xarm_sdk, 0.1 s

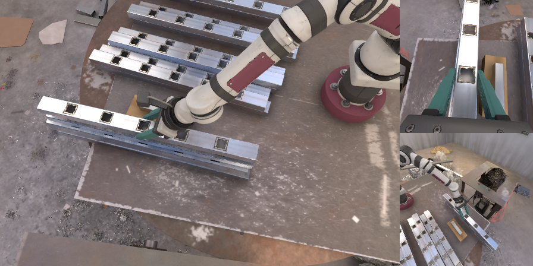R 226 -556 138, -9 -64 -76, -99 13 1, 40. Camera 513 -358 815, -39 -8 -92, -13 99 -3
arm.set_servo_cartesian([225.9, -556.0, 137.9, 179.6, -40.1, -97.0])
arm.set_gripper_position(422)

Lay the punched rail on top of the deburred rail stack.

arm.set_servo_cartesian([226.0, -556.0, 130.9, 179.6, -40.2, -97.0])
arm.set_gripper_position(316)
